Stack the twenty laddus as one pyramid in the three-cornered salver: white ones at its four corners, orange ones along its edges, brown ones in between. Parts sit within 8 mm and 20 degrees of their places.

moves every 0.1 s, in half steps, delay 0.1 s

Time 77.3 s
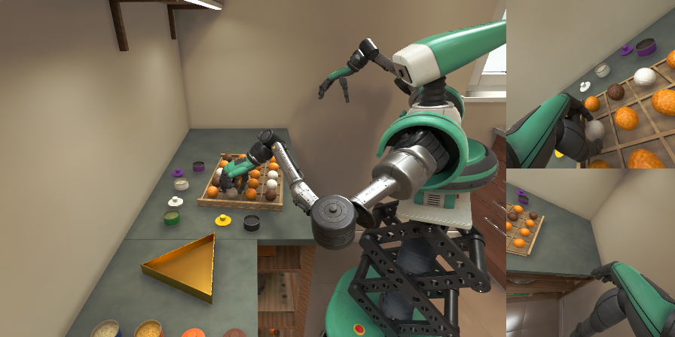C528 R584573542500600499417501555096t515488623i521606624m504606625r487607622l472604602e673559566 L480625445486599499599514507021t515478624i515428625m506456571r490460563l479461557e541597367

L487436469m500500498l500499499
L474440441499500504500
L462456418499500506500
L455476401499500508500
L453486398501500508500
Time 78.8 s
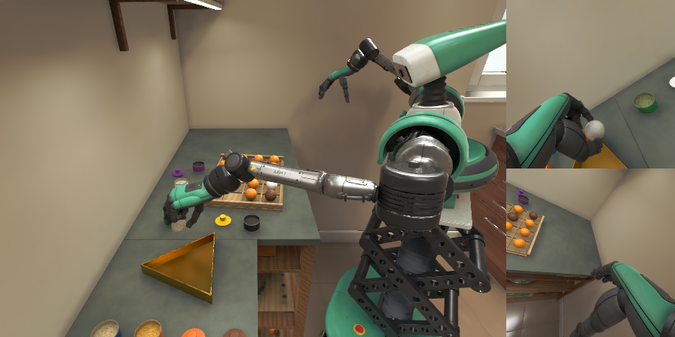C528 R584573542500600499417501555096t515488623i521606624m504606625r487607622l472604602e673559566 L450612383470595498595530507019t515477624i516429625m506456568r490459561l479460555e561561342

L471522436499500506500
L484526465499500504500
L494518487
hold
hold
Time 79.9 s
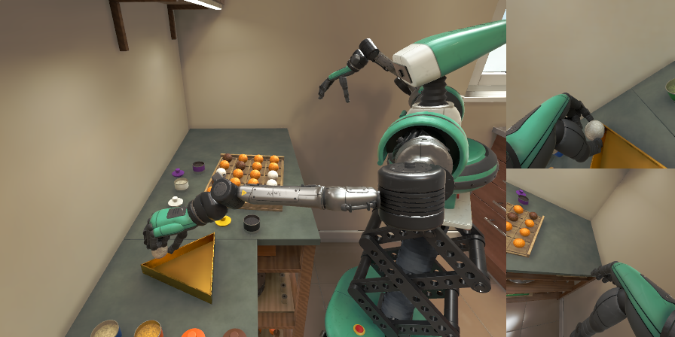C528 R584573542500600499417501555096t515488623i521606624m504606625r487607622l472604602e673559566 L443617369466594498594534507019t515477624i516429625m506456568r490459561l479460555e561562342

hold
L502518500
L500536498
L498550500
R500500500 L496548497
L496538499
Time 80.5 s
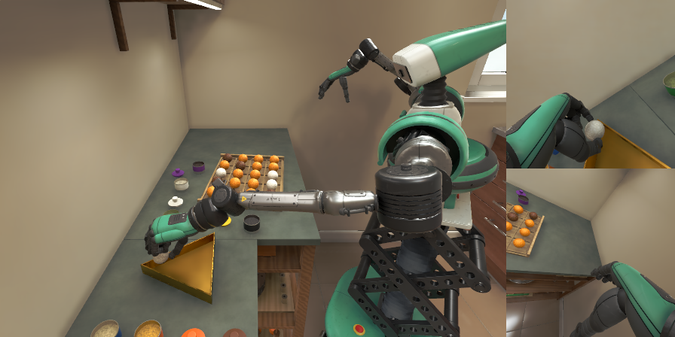C528 R584573542500600499417501555096t515488623i521606624m504606625r487607622l472604602e673559566 L443622369466594498594534507019t515477624i516429625m506456568r490459561l479460555e560564342

L496524497
L498510500
hold
hold
Lt501498500i500502500
L500496500t500499500i500501500
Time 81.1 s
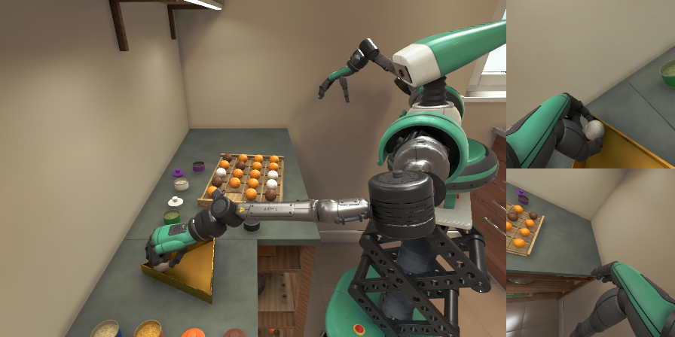C528 R584573542500600499417501555096t515488623i521606624m504606625r487607622l472604602e673559566 L443628369466594498594534507019t515477624i516429625m506456568r490459561l479460555e559566343

L500494500t500501500i500499500
L502490500t500501500i500499500
L502478500t500502500i500498500
L503464505t500507500i500493500m500500502r500500502l500500501
L507446528t500508500i500492500m500500504l500501502
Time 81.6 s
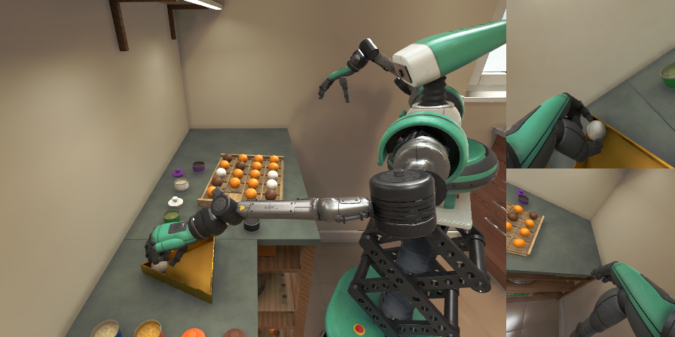C528 R584573542500600499417501555096t515488623i521606624m504606625r487607622l472604602e673559566 L443626369466594498594534507021t516478624i515428625m506456568r490459561l479460555e559566342

L516440558501500496500m500500504r500500502l500501503
L523452587501500494500m500500503r500500502
L528472604501500492500m500500502r500500502l500500502
L529492613501500492500
L529498613502500490500m500500501r500500501
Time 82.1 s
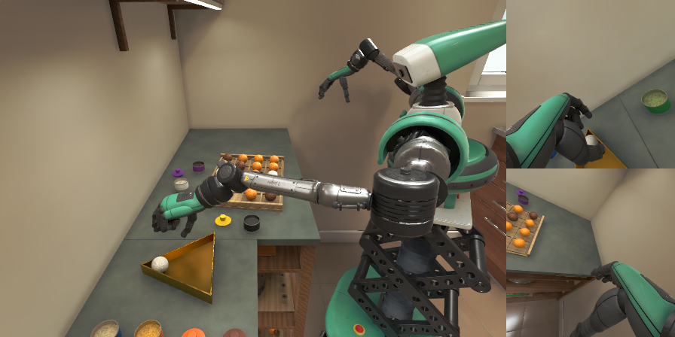C528 R584573542500600499417501555096t515488623i521606624m504606625r487607622l472604602e673559566 L447615384469595498595531507033t515486624i515420625m506457573r490459565l478461558e558566343

L529502615500500490500
L529500615500500488500e453572547
L531500615502498488500e451566558
L529498615502498490500
L531504615502500490500
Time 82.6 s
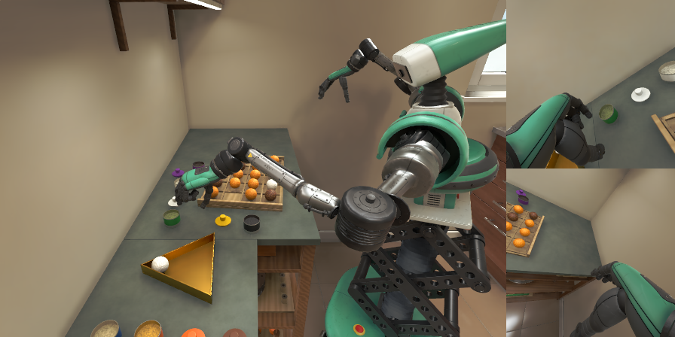C528 R584573542500600499417501555096t515488623i521606624m504606625r487607622l472604602e673559566 L455614413477597499597523508033t516486624i515420625m506457574r490459565l478461559e548583353

L529504613500500490500
L527506610500500490500
L527512602501500492500
L519518574501500494500
L512522545
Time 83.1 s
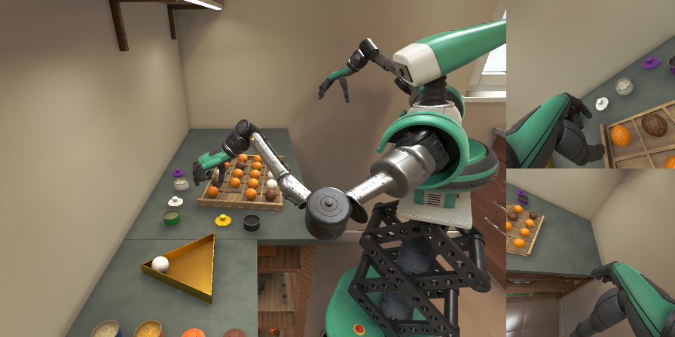C528 R584573542500600499417501555096t515488623i521606624m504606625r487607622l472604602e673559566 L462615441485599499599515508033t516486624i515420625m506457574r490459565l478461559e537595373

L505516517
hold
hold
L500500500
hold
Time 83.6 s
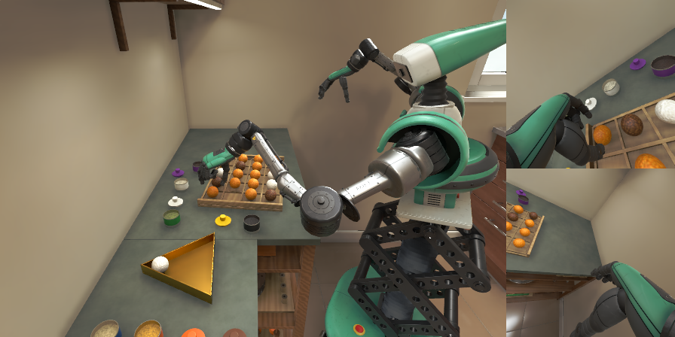C528 R584573542500600499417501555096t515488623i521606624m504606625r487607622l472604602e673559566 L464618447486599499599514508033t516486624i515420625m506457574r490459565l478461559e536597377

hold
hold
L500500498
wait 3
L500522498t500495500i500504500
L500542498
L500542498t499495500i499504500
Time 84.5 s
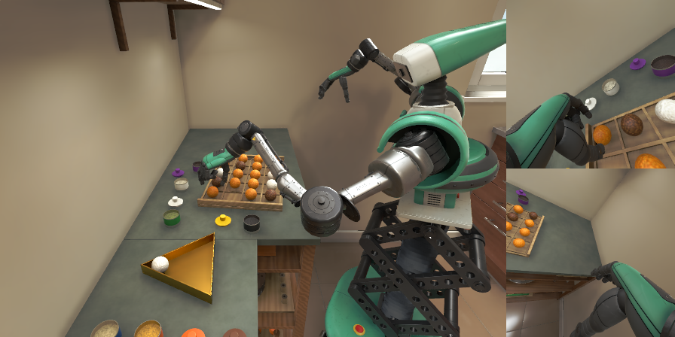C528 R584573542500600499417501555096t515488623i521606624m504606625r487607622l472604602e673559566 L464619447486599499599514508032t516485624i515421625m506457574r490459565l478461559e537597377

L500522500t499496500i499504500
Lt500496500i500504500
L502502500t500496500i500504500
Lt500496500i500504500
Lt500499500i500501500
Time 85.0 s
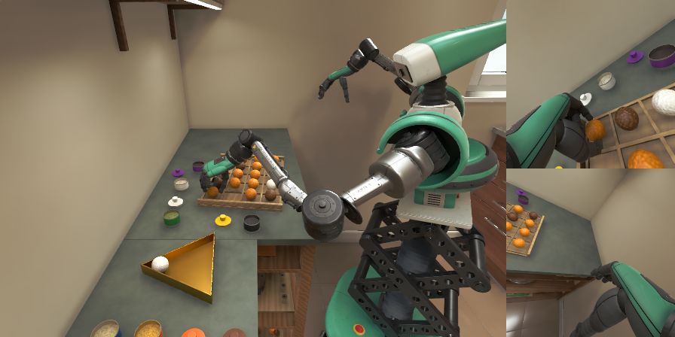C528 R584573542500600499417501555096t515488623i521606624m504606625r487607622l472604602e673559566 L464625447486599499599514508022t515479624i515427625m506457574r490459565l478461559e538599376

Lt500497499i501504499m500500498r500500499l501500499
L500498500m500500497r500500497l501500498
L500486500t500496499i500505499m500500497l501500497e496490499
L500472498i500504500m500500497r500500497
L498450486500500502500i500503500m500500497l500499498
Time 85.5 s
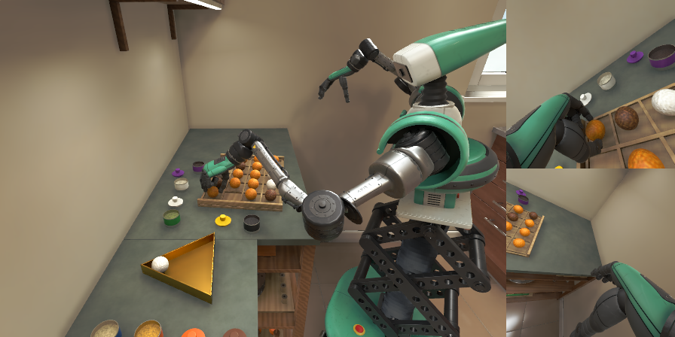C528 R584573542500600499417501555096t515488623i521606624m504606625r487607622l472604602e673559566 L464625447486599499599514508021t515478624i515428625m506457571r490459563l479461557e537599376

L498438467500500502500t501496500
L493438436499500504500
L490454409499500506500
L486474392499500508500
L487488388501500508500t500496499i501504499r499499499
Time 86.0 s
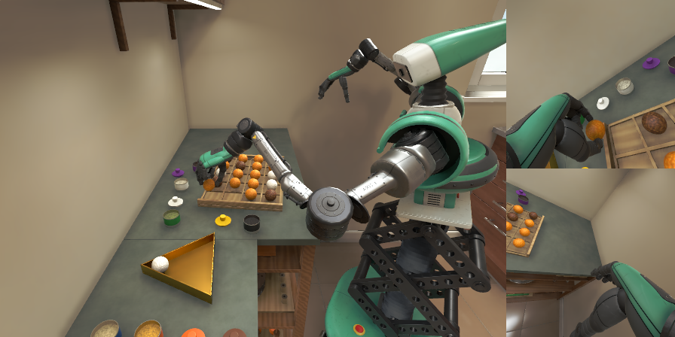C528 R584573543500600499417501555096t515488623i521606624m504606625r487607622l472604602e673559566 L462612435484599499598516508020t515477624i515429625m506457568r490459561l479460555e539593368

L487494388501500508500
L487496388499500508500
L487496390499500508500
L487498390498500510500
L487496388498500510500e560398460
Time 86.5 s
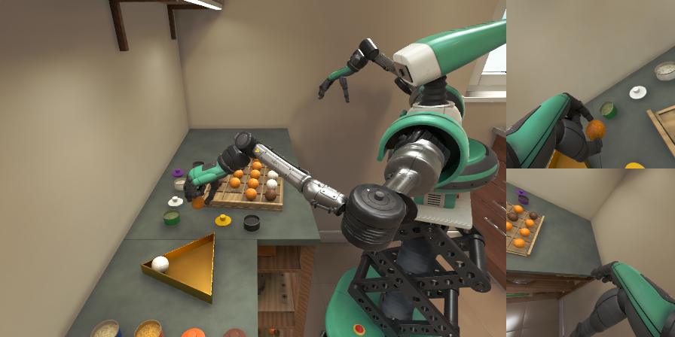C528 R584573542500600499417501555096t515488623i521606624m504606625r487607622l472604602e673559566 L459611407477597498597523508019t515477624i516429625m506457568r490459561l479460555e553576347

L487498388499500508500e556418471
L485498388501500508500
L487502390501500508500
L488510392499500508500
L488518405499500508500
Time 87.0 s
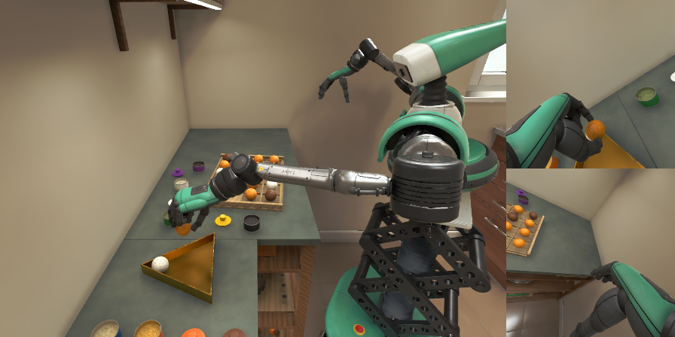C528 R584573542500600499417501555096t515488623i521606624m504606625r487607622l472604602e673559566 L455612379470595498595530508019t515477624i516429625m506457568r490459561l479460555e566556340

L491526434
L496530465499500504500
L498520487
hold
hold
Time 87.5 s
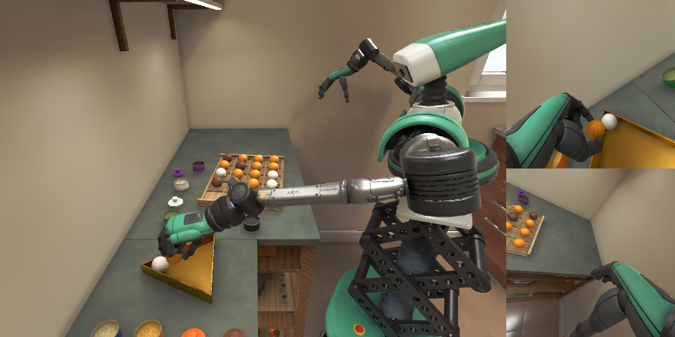C528 R584573542500600499417501555096t515488623i521606624m504606625r487607622l472604602e673559566 L453617364466594498594534508019t515477624i516429625m506457568r490459561l479460555e569554339

hold
hold
L500516500
L498534498
L496546497
L494544497
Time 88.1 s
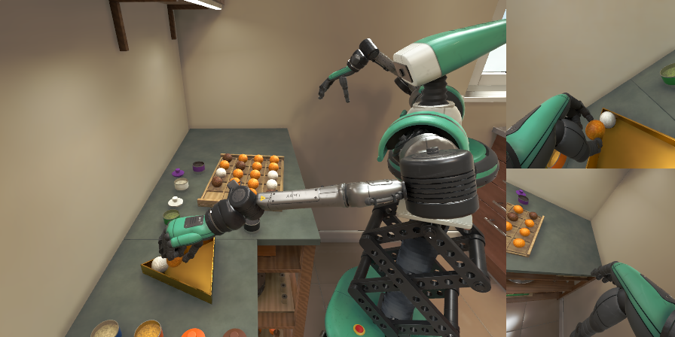C528 R584573542500600499417501555096t515488623i521606624m504606625r487607622l472604602e673559566 L453620364466594497594534508019t515477624i516429625m506457568r490459561l479460555e568555339

L494534499
L496522499
L498508500
hold
hold
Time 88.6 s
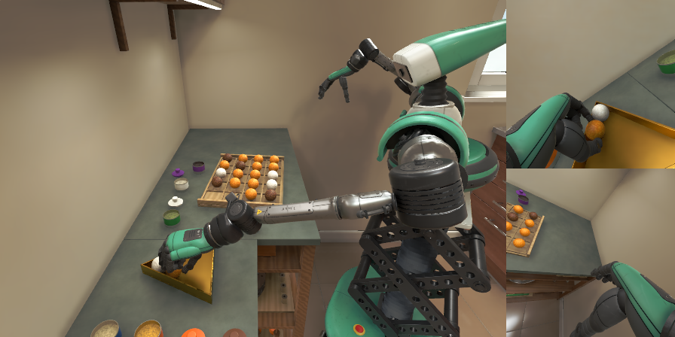C528 R584573542500600499417501555096t515488623i521606624m504606625r487607622l472604602e673559566 L452628364466594498594534508019t515477624i516429625m506457568r490459561l479460555e566559339

Li500502500
L500496500t500499500i500501500
L500494500t500501500i500499500
L502490500t500502500i500499500
L502480500t500502500i500498500
L503464505t500507500i500493500m500500502r500500502l500500501
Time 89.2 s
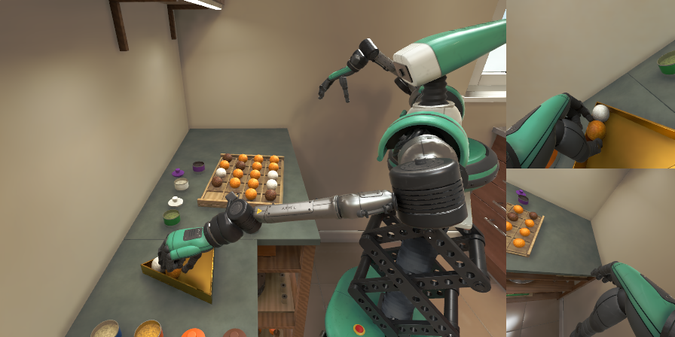C528 R584573542500600499417501555096t515488623i521606624m504606625r487607622l472604602e673559566 L452627364466594497594534508020t515478624i516428625m506457568r490459561l479460555e566559339

L514448525500500498500t500508500i500493500m500500504l500500502
L528440548i500494500m500500504r500500502
L544452575501500496500m500500503r500500502l500500502
L553470593501500494500m500500502r500500502
L555490601501500492500r500500502
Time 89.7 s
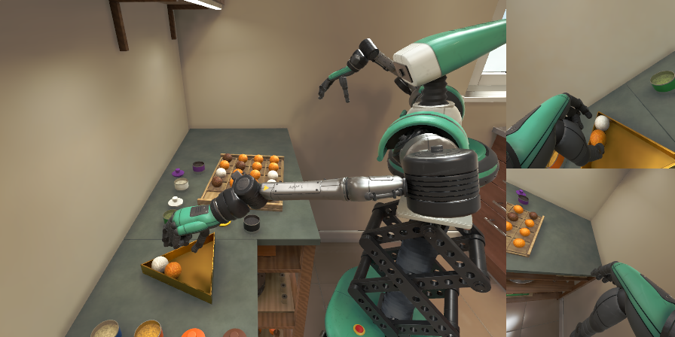C528 R584573542500600499417501555096t515488623i521606624m504606625r487607622l472604602e673559566 L457616372467594497594533508032t515486624i515420625m506457573r490459563l478460557e569553339

L555496601502500490500l500501501
L555500601502500490500r500501501
L557500601500500490500r500501501l501501501
L557502601500500490500
L557502601502502490500
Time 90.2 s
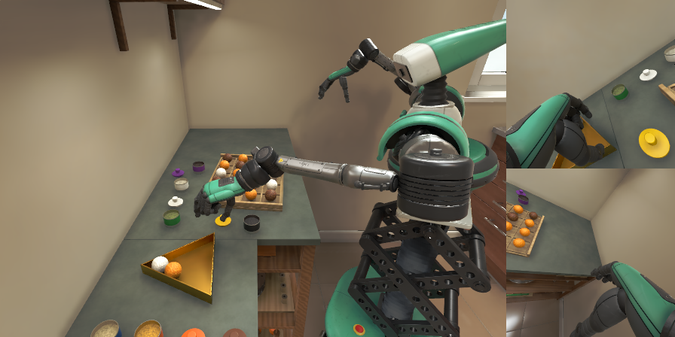C528 R584573542500600499417501555096t515488623i521606624m504606625r487607622l472604602e673559566 L471614397474596498596526508033t515486624i515420625m506457574r490460565l478461559e566557340

L555502601502500490500
L556500599502500490500
L555502601502500490500
L556502599501500492500
L554506597499500492500
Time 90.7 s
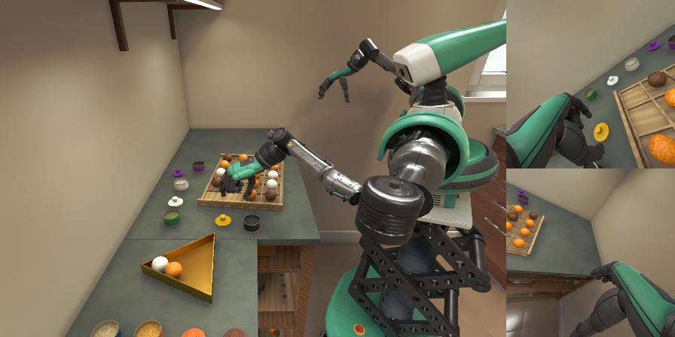C528 R584573542500600499417501555096t515488623i521606624m504606625r487607622l472604602e673559566 L486614423481598499598519508033t515486624i515420625m506457574r490460566l479461559e554574346

L550512588499500492500
L537520565e465552559
L523522541
L509516516
L503506505
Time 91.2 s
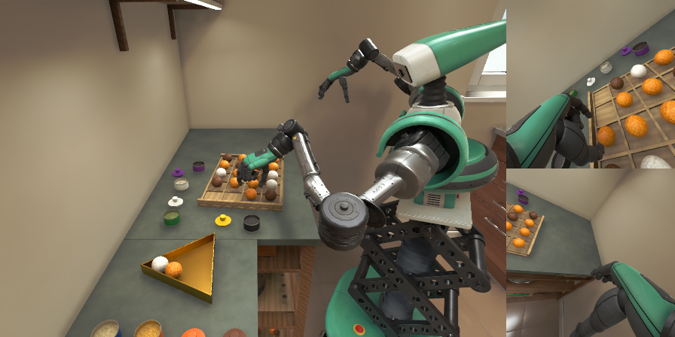C528 R584573543500600499417501555096t515488623i521606624m504606625r487607622l472604602e673559566 L496617442486599499599514508033t515486624i515420625m506457574r490460566l479461559e543592361

hold
hold
hold
L500522500t500495500i500505500
L500544498
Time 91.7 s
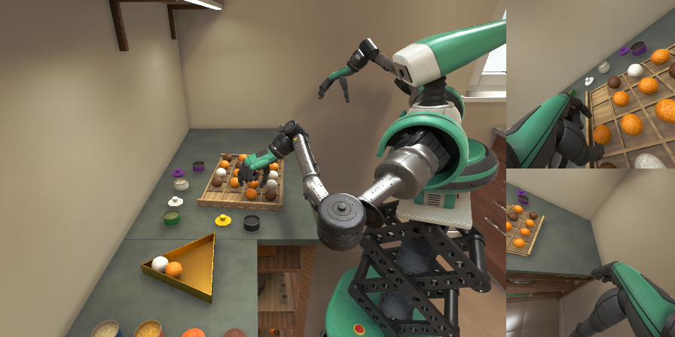C528 R584573542500600499417501555096t515488623i521606624m504606625r487607622l472604602e673559566 L497618443486599499599514508033t515486624i515420625m506457574r490460566l479461559e543593362

L500544498t500495500
L500522500t500496500i500504500
L500508500t500497500i500504500
Lt500497500
Lt500497500i500503500
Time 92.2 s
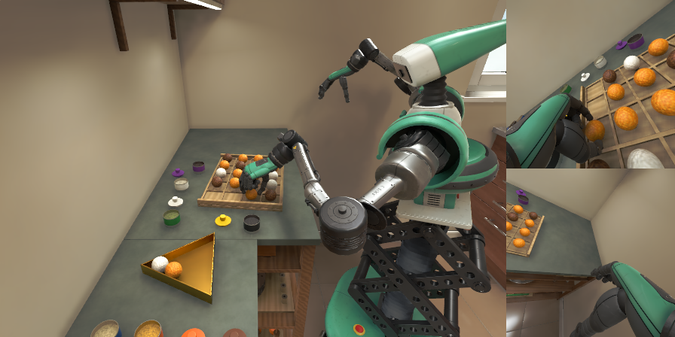C528 R584573542500600499417501555096t515488623i521606624m504606625r487607622l472604602e673559566 L497626443486599499599514508023t515480624i515427625m506457574r490460566l479461559e544594361

Lt500499500i500501500
Lt500497500i500503500m500500498r500500498l500500499
L500498500m500500497r500500497l500500497
L500486500t500496500i500504500m500500497
L500472498t500496499i500505499m500500497r500500497l501499498
L494450489t500495499r500499498l501499498
L484438473
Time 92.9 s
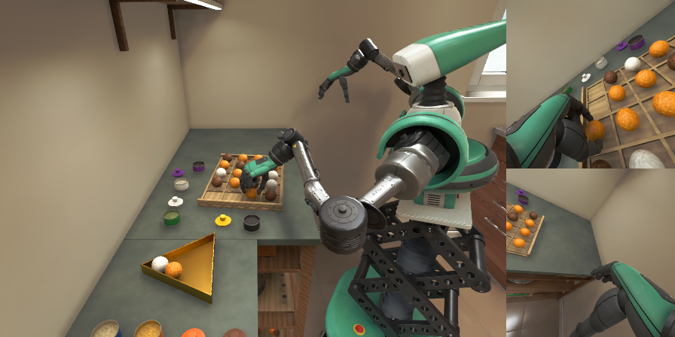C528 R584573542500600499417501555096t515488623i521606624m504606625r487607622l472604602e673559566 L497623442486599499599514508021t515478624i515429625m506457570r490460563l479461556e544593361

L469440448499500504500m500500499r500499499l500500499
L452454427499500506500
L445474411499500508500
L441486406501500508500
L441494406500500510500
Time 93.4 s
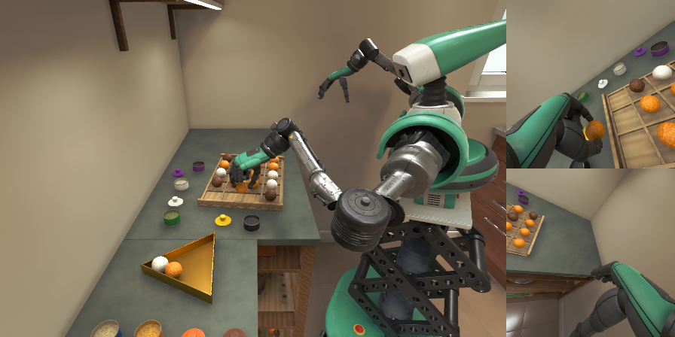C528 R584573542500600499417501555096t515488623i521606624m504606625r487607622l472604602e673559566 L488612429483599498598517508020t515478624i515429625m506457568r490459561l479460555e549581351

L439496408500500510500
L441498408498500510500
L439498406499500508500
L442498404499500508500e535458486
L440498404500500510500
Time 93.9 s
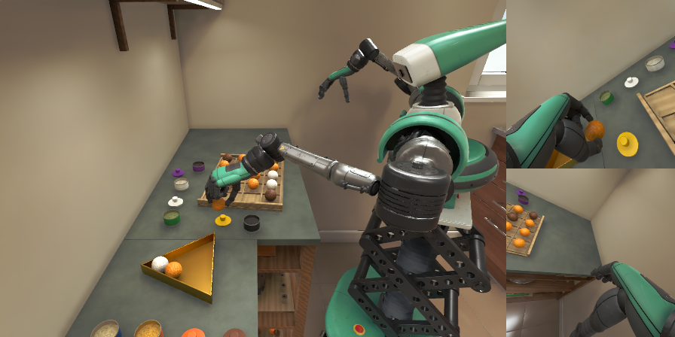C528 R584573542500600499417501555096t515488623i521606624m504606625r487607622l472604602e673559566 L472611405476597498597524508019t515477624i515430625m506457568r490459561l479460555e562560341

L441500406500500510500
L441504406498500510500
L444512413499500508500
L449518420499500508500
L465526445
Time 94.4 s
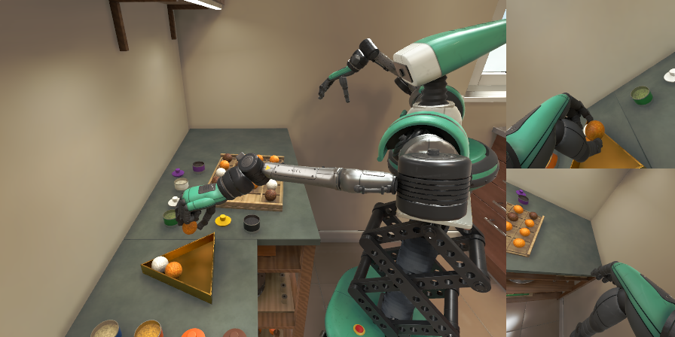C528 R584573542500600499417501555096t515488623i521606624m504606625r487607622l472604602e673559566 L457612382469595498595531508019t515477624i515430625m506457568r490459561l479460555e567556340

L481528470499500504500
L494518491
hold
hold
L502500500
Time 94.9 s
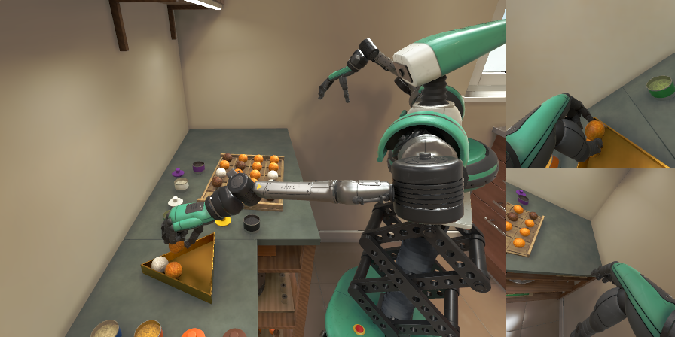C528 R584573542500600499417501555096t515488623i521606624m504606625r487607622l472604602e673559566 L452617374466594497594534507019t515477624i515430625m506457568r490459561l479460555e565557340

hold
L500508500
L498524502
L498540502
L496546499
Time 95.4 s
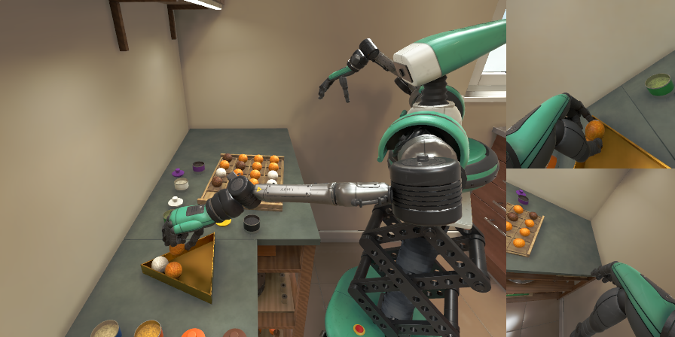C528 R584573542500600499417501555096t515488623i521606624m504606625r487607622l472604602e673559566 L452621374466594497594534507019t515477624i515430625m506457568r490459561l479460555e565558340

L494538499
L494528499
L498514500
L500506500
hold
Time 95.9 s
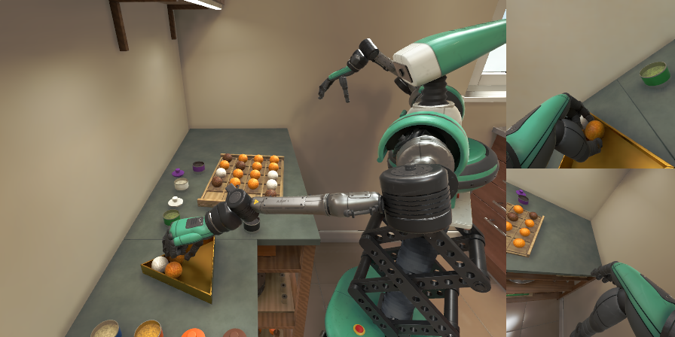C528 R584573542500600499417501555096t515488623i521606624m504606625r487607622l472604602e673559566 L451628374466594497594534507019t515477624i515430625m506457568r490459561l479460555e562562341

hold
L500498500t499498500i500502500
L500496500t500501500i500500501
L500494500i500499500
L500490500t500502500i500498500
L502478500t500503500i500497499
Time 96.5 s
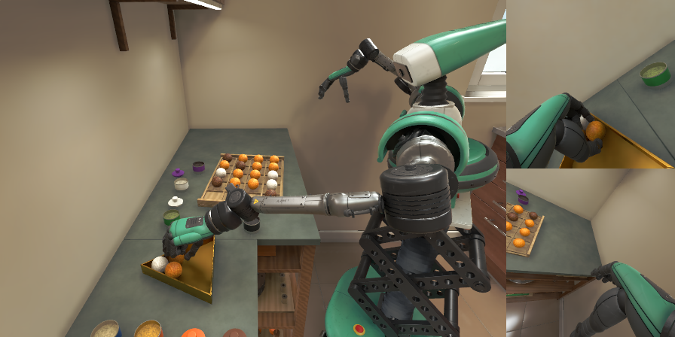C528 R584573542500600499417501555096t515488623i521606624m504606625r487607622l472604602e673559566 L451628374466594497594534507020t515478624i515429625m506457568r490459561l479460555e562562341

L503464505t500508500i500492500m500500503r500500502l500500502
L511448528m500500504l500501503
L521440556500500498500t500506500i500495500m500500504r500500502l500501504
L530450582501502496500i500498500m500500503r500500502
L535472600501502492500r500500502
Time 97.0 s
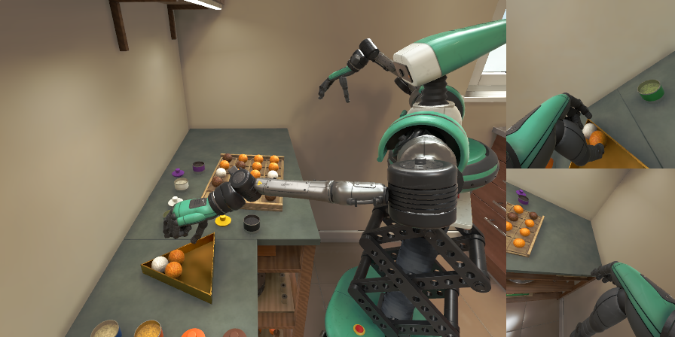C528 R584573542500600499417501555096t515488623i521606624m504606625r487607622l472604602e673559566 L453617381467594497594533507032t515486624i515421625m506457573r490459563l478461558e564560340

L537492610501502492500l501500501
L539498612499502492500r500501501
L539500611499504492500r500501501
L539500611502504490500
L537500610502504490500r500500501
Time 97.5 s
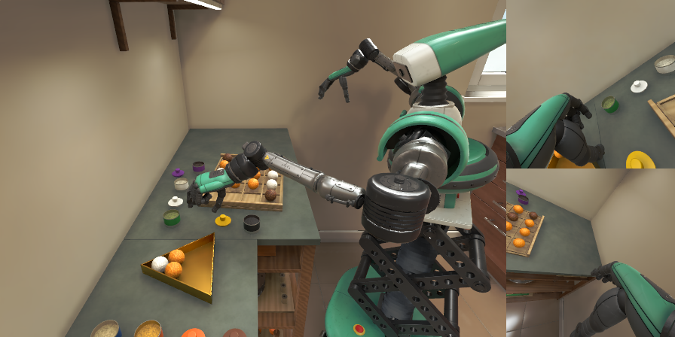C528 R584573542500600499417501555096t515488623i521606624m504606625r487607622l472604602e673559566 L463614409473596498596527505033t515487624i515420625m506457574r490460565l479461560e557569344

L537502610502504490500
L538502608500504490500
L539500611500502490500e448566578
L539500612499502492500
L539502612501502492500
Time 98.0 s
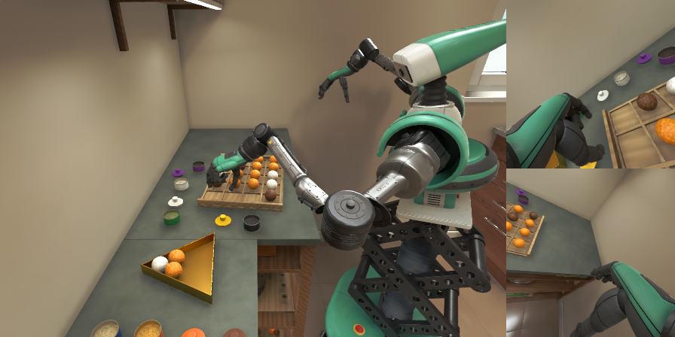C528 R584573542500600499417501555096t515488623i521606624m504606625r487607622l472604602e673559566 L473614436481598499598519502033t515487624i515420625m506457574r490460566l479461560e544588358

L538506606501504492500
L534512597501504492500
L526516572
L516520546500500498500
L507514519
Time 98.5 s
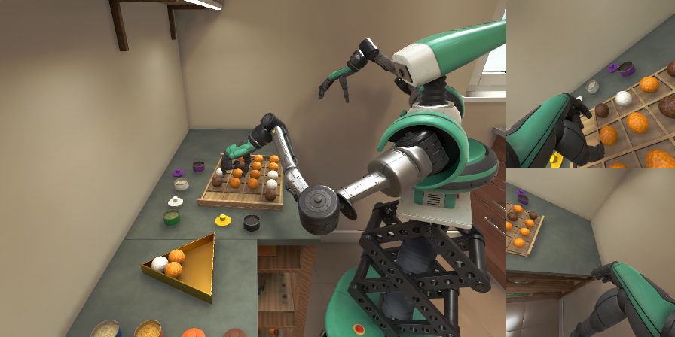C528 R584573543500600499417501555096t515488623i521606624m504606625r487607622l472604602e673559566 L482616460486599500599514500033t515487624i515420625m506457574r490460566l479461560e536598379

hold
hold
hold
L500524500t500497500i500503500
L500544500t500495500i500505500
L500544498t500495500
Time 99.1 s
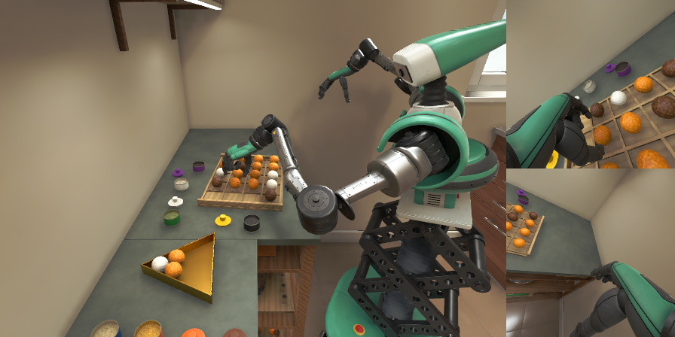C528 R584573542500600499417501555096t515488623i521606624m504606625r487607622l472604602e673559566 L482619461486599500599514500033t515486624i515421625m506457574r490460566l479461560e536600381

L500522498t500496500i500505500
Lt500496500i500504500
L502502500t500496500i500504500
Lt500496500i500504500
L500500500t500496500i500504500
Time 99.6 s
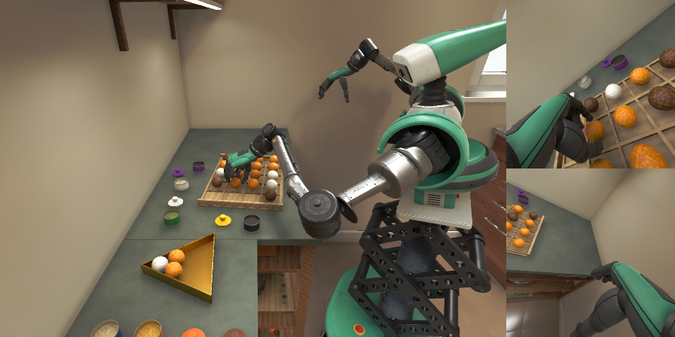C528 R584573542500600499417501555096t515488623i521606624m504606625r487607622l472604602e673559566 L482625461486599500599514500023t515480624i515428625m506457574r490460566l479461560e537602380

Lt500497500r500500499l500500499
L500498500t500497499m500500498r500500497l500500498
L500488500t500495499i500506499m500500497l500500497
L500472498m500500497r500500497e494484499
L498450487i501505499m500500497l500499498
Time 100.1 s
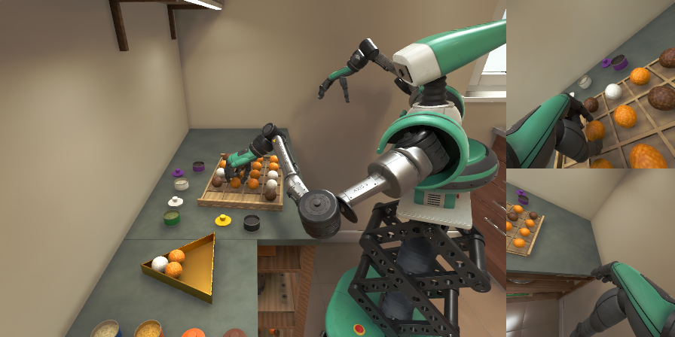C528 R584573542500600499417501555096t515488623i521606624m504606625r487607622l472604602e673559566 L482625461486599500599514500020t515478624i515429626m507457572r490460564l479461558e537601380

L495438469
L488440439500500502500m500499498r500499498l500499498
L483454414499498504500
L480474397499498506500
L481488391499498506500
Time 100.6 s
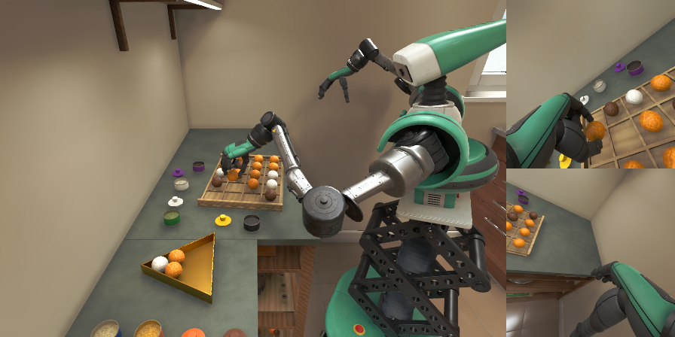C528 R584573543500600499417501555096t515488623i521606624m504606625r487607622l472604602e673559566 L480612450485599500599515501020t515478624i515430625m507456568r490459561l478460555e538595372

L481494391499498506500
L481494391
L478496393499498506500
L478496393499498506500
L480498393499498506500e569390445
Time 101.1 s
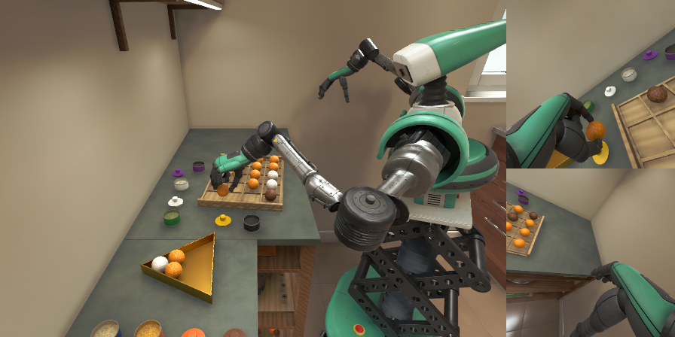C528 R584573542500600499417501555096t515488623i521606624m504606625r487607622l472604602e673559566 L474611423480598499598520503020t515478624i515431625m507456568r490459560l478460555e550579349

L479498391501496506500
L479498391501496506500
L479498391499498506500
L478498393499498506500
L479498391499498506500
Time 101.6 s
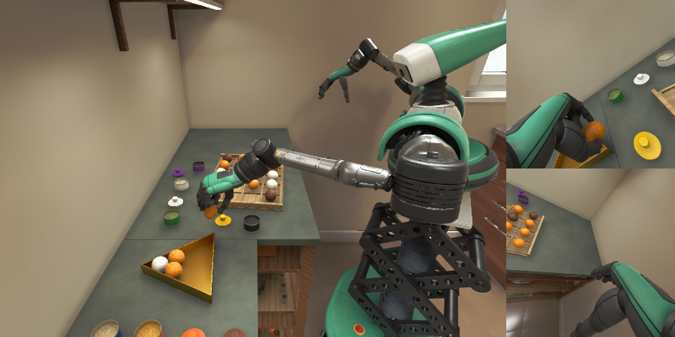C528 R584573542500600499417501555096t515488623i521606624m504606625r487607622l472604602e673559566 L469611396476597499597524505019t515477624i515431625m507456568r490459560l478460555e567555340

L479500391499498506500
L478502393499498506500
L479512399499496506500
L481520409
L489528437500498502500
